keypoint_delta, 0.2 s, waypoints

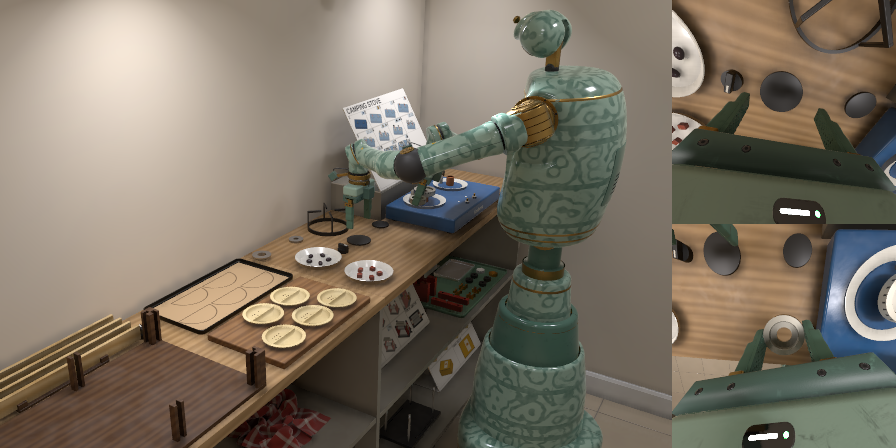R 256 718 2033, -26 96 7, 30 1 95, 50. L 71 771 1989, 0 100 1, 54 -1 84, 91. Base. Camera 1706, 0 37 93, 100 0 0

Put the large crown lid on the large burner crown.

R526488561505501511500500494 L500529500499499500499499500
